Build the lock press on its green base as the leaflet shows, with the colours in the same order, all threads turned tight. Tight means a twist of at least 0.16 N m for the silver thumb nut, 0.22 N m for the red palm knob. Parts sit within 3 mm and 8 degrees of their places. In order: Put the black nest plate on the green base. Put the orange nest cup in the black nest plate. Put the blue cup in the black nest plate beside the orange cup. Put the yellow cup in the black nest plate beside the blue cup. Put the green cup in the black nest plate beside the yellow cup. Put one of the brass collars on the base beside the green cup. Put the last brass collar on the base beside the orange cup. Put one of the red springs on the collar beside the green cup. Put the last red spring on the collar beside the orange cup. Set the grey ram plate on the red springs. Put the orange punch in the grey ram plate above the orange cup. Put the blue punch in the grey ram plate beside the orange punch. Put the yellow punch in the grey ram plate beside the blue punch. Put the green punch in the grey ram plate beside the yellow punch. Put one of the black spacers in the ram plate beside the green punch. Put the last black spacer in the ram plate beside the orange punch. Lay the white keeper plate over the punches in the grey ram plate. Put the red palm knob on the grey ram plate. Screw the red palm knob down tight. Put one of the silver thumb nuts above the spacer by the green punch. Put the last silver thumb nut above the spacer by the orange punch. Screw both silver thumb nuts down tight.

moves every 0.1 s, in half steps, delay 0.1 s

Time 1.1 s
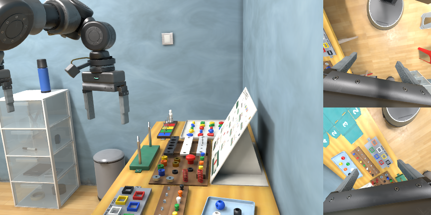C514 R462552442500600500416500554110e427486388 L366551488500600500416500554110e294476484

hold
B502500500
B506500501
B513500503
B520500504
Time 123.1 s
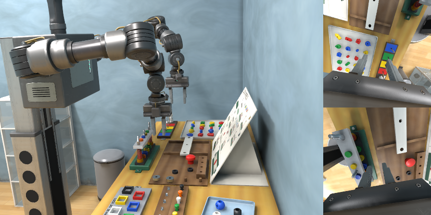C514 R494601547500600500599500483029e482503496 L515583619500600500402500517054e493488670

R544538408
R536538404500502500504
R530538400e484514433
R524536407
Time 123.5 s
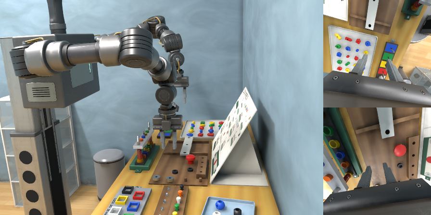C514 R502609527500600500598500482033e481508481 L515583619500600500401500517054e493488670

R519536415
R514532439
R506530466
R503522488
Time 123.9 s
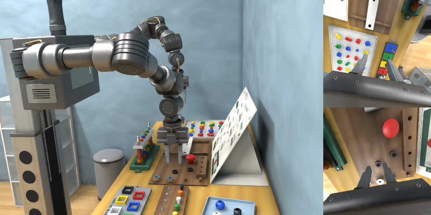C514 R506616511500600500598500482033e477511470 L515583618500600500402500517054e493488670

R500510498
hold
hold
R500500500
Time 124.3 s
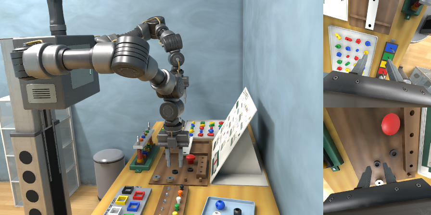C514 R506618511500600500598500482033e477513470 L515583619500600500401500517054e493488670

R500506500
R500518500
R500526500
R500528500
R500522500
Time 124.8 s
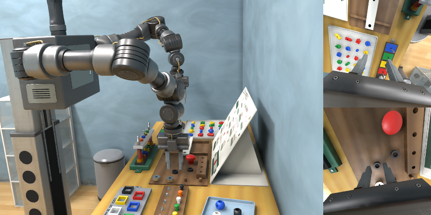C514 R506622511500600500598500482033e477516470 L515583619500600500401500517054e493488670

R498512500500498500500
hold
hold
R500498500500500500467
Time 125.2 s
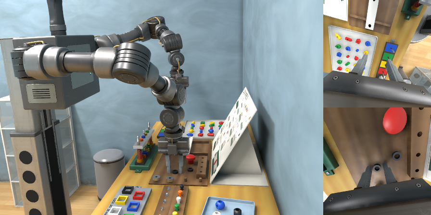C514 R506625511500600500599500483033e478518471 L515583619500600500402500517054e493488670

hold
R500500500
hold
hold
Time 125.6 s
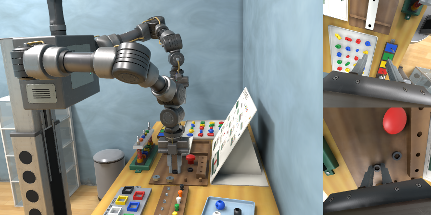C514 R506625511500600500599500483021e478518471 L515583619500600500401500517054e493488670

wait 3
R500488502
R498474506
R491460523
R479452547
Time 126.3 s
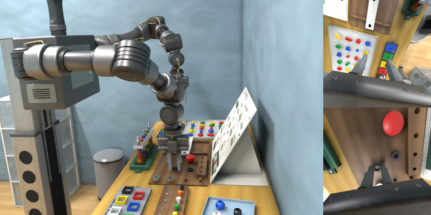C514 R505621511500600500599500483021e478516471 L515583619500600500401500517054e493488670

R472448572
R465450586
R462452594
R462454594
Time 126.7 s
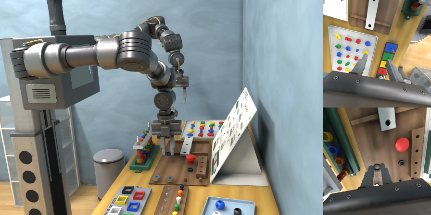C514 R499611527500600500599500483021e480510477 L515583619500600500401500517054e493488670

R460452594500500500500
R460450594
R462452594
R462454594e501466582
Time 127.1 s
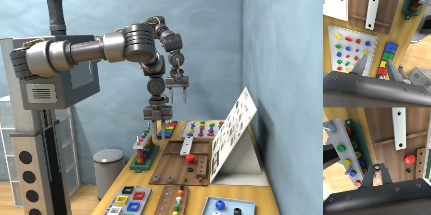C514 R491600547500600500599500483021e482504492 L515583619500600500401500517054e493488670

R462454592
R463454590
R467462582
R472474568
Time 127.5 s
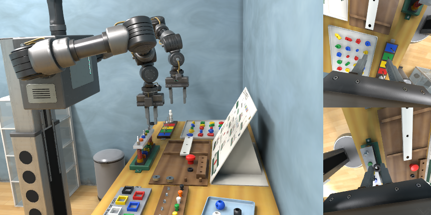C514 R484591566500600500599500483021e482498509 L515583619500600500401500517054e493488670

R481492545
R491506523
R498508508
R500504502
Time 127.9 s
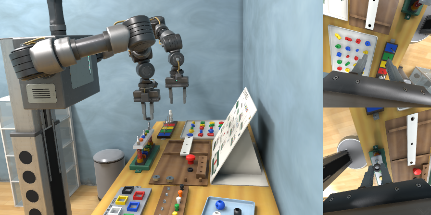C514 R480590575500600500599500483021e480497519 L515583619500600500401500517054e493488670

hold
hold
R500508500
R500514500
R500520498
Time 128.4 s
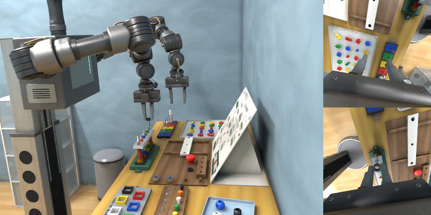C514 R481590575500600500599500483021e480497519 L515583619500600500402500517054e493488670

R500524498
R500534500
R498540500
R498534500
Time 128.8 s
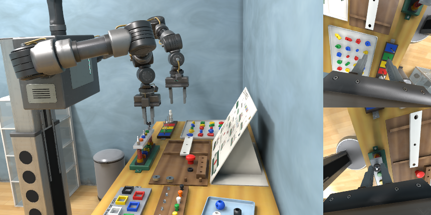C514 R481596575500600500599500483021e481501520 L515583619500600500401500517054e493488670

R500522500
R500510500
hold
hold
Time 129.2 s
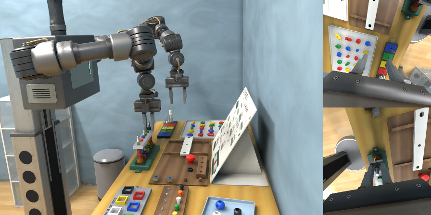C514 R481601575500600500599500483021e481505520 L515583619500600500401500517054e493488670

R500502500500500500510
R500502500500500500509
hold
hold
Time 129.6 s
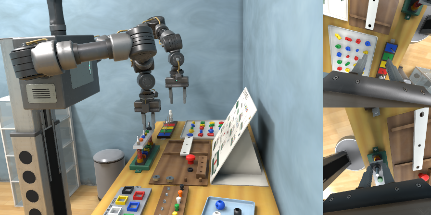C514 R480601575500600500599500483030e481505520 L515583619500600500401500517054e493488670

R500490500
R500476498
R500456498500502500500
R500434496
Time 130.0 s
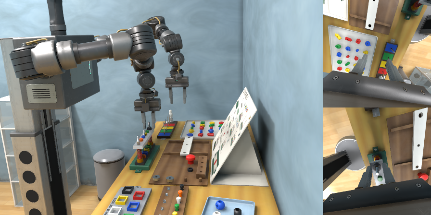C514 R481599575500600500599500483030e481504520 L515583619500600500401500517054e493488670

R507434488500506500500
R518454471500516500500
R531488452500528500500
R546520433500538500500
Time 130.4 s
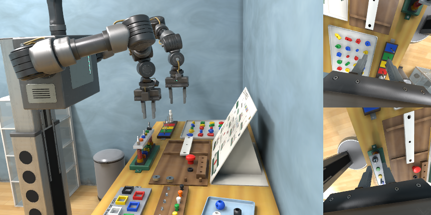C514 R482587572500600500597500477030e481496516 L515583619500600500402500517054e493488670

R555542419500546502500
R557552411500550502500
R559552411500552500503
R557552411500552498500
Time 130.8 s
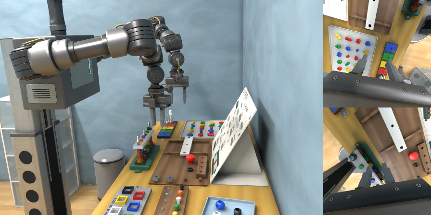C514 R493594556499600500585501448030e482502501 L515583619500600500401500517054e493488670

R557552411500552498500
R559552409500552500500
R559550411498550500500
R559552409498552500500
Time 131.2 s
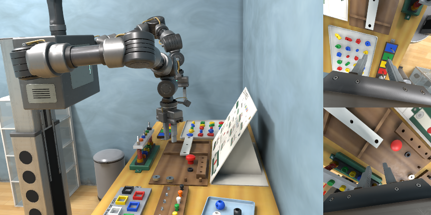C514 R505605537500600500560501420033e482511487 L515583619500600500401500517054e493488670

R555550417500548498500
R551544425500544498500
R540534440500534498500
R526522461500522500500
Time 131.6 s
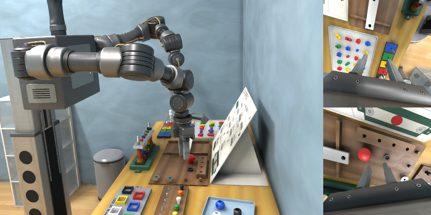C514 R517615519500600500528500404033e480519479 L515583619500600500401500517054e493488670

R513510479500512500500
R504504494
hold
hold
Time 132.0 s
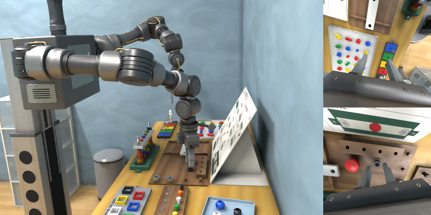C514 R520619514499600500517500402033e480522478 L515583619500600500401500517054e493488670

hold
R500510500
R500522500
R500530498
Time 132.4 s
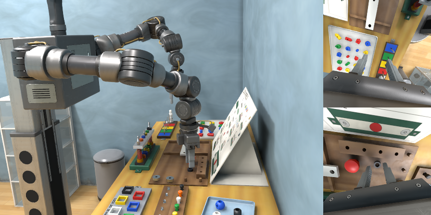C514 R520620514500600500518500402033e480522478 L515583619500600500401500517054e493488670

R500528498e500514506
R498518500e500506504
R500504502500500498500
R500500500
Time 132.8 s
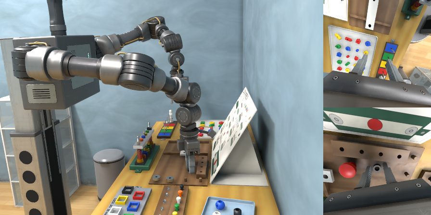C514 R520625514500600500518500402033e480525480 L515583619500600500402500517054e493488670

hold
hold
R500500500500500500467
hold
hold
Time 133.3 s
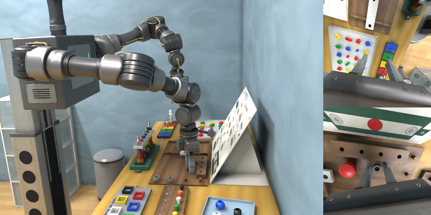C514 R520625514500600500518500402024e480525479 L515583619500600500401500517054e493488670

hold
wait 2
R498486500
R496472502500498500500
R480458505500486500500
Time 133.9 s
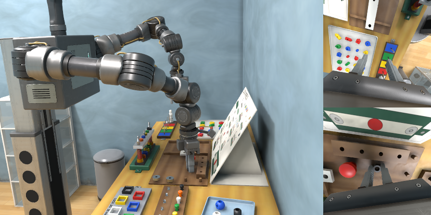C514 R520624514500600500518500402021e480525479 L515583619500600500401500517054e493488670

R459450510500470500500
R437442518500454500500
R420442523500444502500
R412442525500438502500
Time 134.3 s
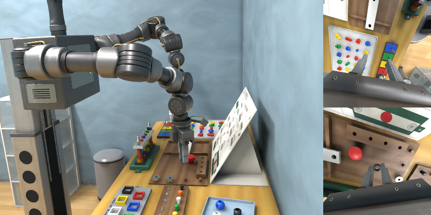C514 R513614516501600500537500407021e479517474 L515583619500600500401500517054e493488670

R410440525500436502500
R408440525500434502500e492442494
R410440525500434502500
R412442525500436502500
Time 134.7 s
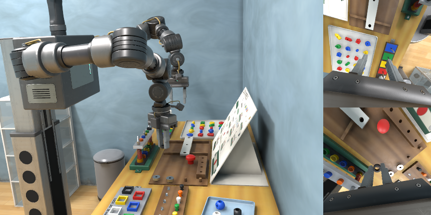C514 R494601521501600500574499433021e477505470 L515583619500600500401500517054e493488670

R416446525500440502500
R431458520500450502500
R445472517500460502500
R463492510500474502500
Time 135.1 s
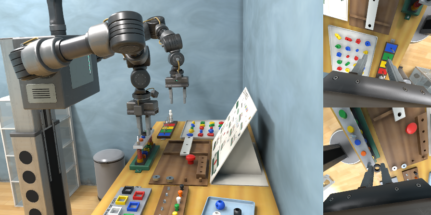C514 R477590526501600500595499470021e476496471 L515583619500600500401500517054e493488670

R482506507500486500500
R492508504500494500500
hold
R500500500
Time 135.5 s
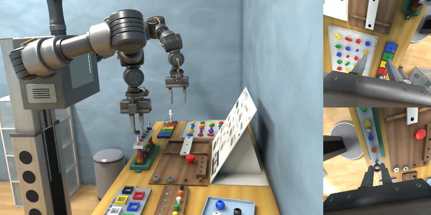C514 R472590528500600500599500483021e476495473 L515583619500600500402500517054e493488670

hold
hold
R502504500
R502508502
R502514502
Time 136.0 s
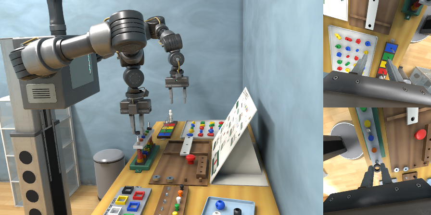C514 R472591528500600500598500483021e476495473 L515583619500600500402500517054e493488670

R500520500
R498532500
R498542500
R500540500e506528506
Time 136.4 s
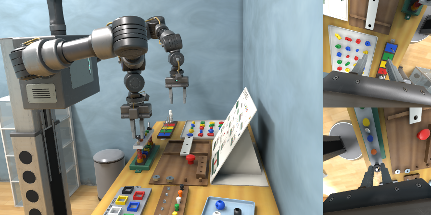C514 R472596528500600500598500483021e477499474 L515583619500600500401500517054e493488670

R500530500
R500516500
hold
hold
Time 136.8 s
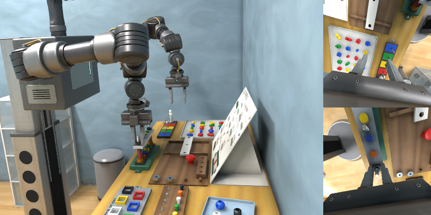C514 R472601528500600500598500483021e478504475 L515583619500600500402500517054e493489670

R500500500500500500510
R500500500500500500509
hold
hold
R500498500 L500500498
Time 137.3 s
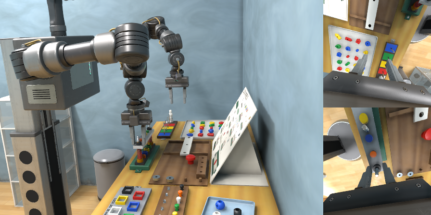C514 R472601528500600500598500483030e478504475 L515583619500600500401500517054e493489670

R500488500 L501506490
R500476496 L501514478
R501472476 L504528458
R503474450500500500503 L508540440
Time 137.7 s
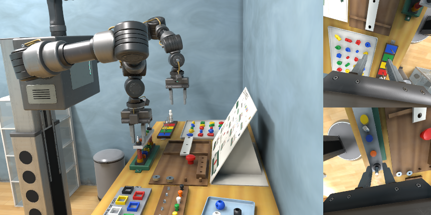C514 R472599528500600500598500483030e478502474 L516584617500600500402500517054e494489668

R507478418 L511550422
R512478399 L511554413
R530478396 L511556411
R548476403500500500503e445478421 L509558410
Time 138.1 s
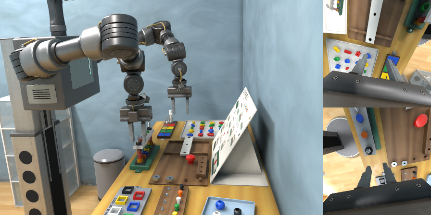C514 R474594513500600500598500483033e470498459 L518594602500600500401500517054e501496653

R569474416 L509558412
R582476429 L511556417
R586478439 L511554422
R581480449 L510546430
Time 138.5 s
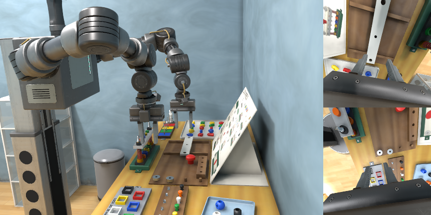C514 R487589495500600501598500483036e461495446 L520606583500600500401500517054e505506634

R560486466 L507532450
R539490482 L504520470
R518494495 L501508488
hold
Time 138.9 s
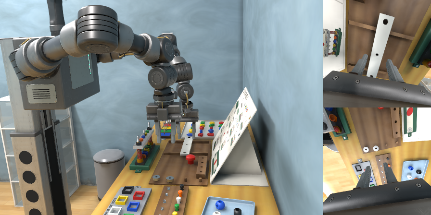C514 R500586486500600501598500483036e461494446 L521614572500600500401500517054e505513622

hold
hold
L500514498500502500500
L502528500
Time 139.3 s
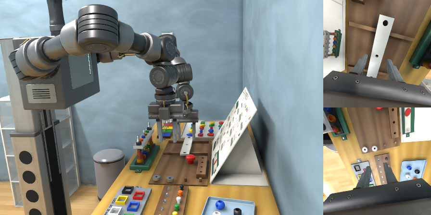C514 R501585486500600500598500483036e461494446 L521614572500600500402500517054e505513622

L500536500
L500532500
L500520500
L500506500
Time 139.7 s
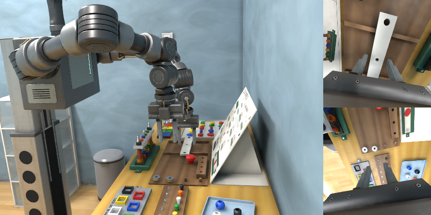C514 R501585486500600500598500483036e461494446 L521621571500600500402500518054e505518620

hold
L500500500500500500460
R500500500 L500500500500500500460
L500500502500500500460
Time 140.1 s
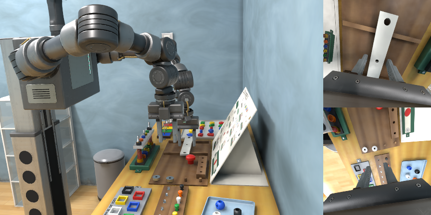C514 R501585486500600500598500483036e461494446 L521621571500600500402500518050e505519620

L500500502500500500462
hold
L500500500
hold
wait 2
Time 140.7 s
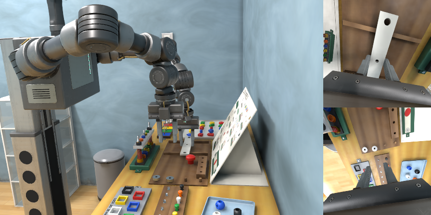C514 R501585486500600500598500483036e461494446 L521622571500600500402500518038e505519620

hold
L500486500
L496466498e502470502
L482438493e502450508
L463418486e500440508
L439416474e496442498
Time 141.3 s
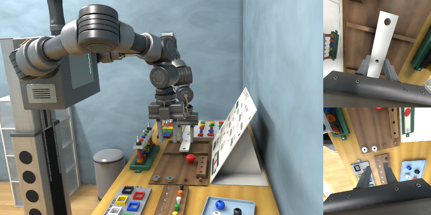C514 R501585486500600500598500483036e461494446 L520615571500600500402500518038e505513621

L420424463e493444484
L404438456500500502500
L401444454
L397450454
